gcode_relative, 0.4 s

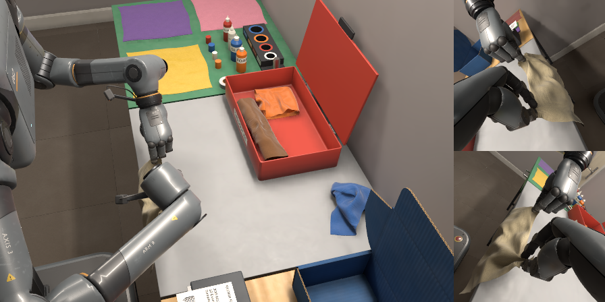R 363 -139 71, 1 -1 -100, 21 98 0, 0, tips 15 39 123, 24 54 125, 6 45 63, -14 43 56. L 368 21 70, 0 0 -100, -13 99 0, 0, tips 17 -39 122, 24 -54 123, 6 -45 63, -14 -43 56. Base. Camera 300 -844 971, 20 67 -72, 96 -28 1

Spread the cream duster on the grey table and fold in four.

T1 G91 G1 X56.9 Y-2.3 Z-6.3 A0.0 B-2.2 C-0.1 S0.2
T2 G91 G1 X56.5 Y-2.1 Z-6.5 A0.2 B-2.4 C0.1 S0.0
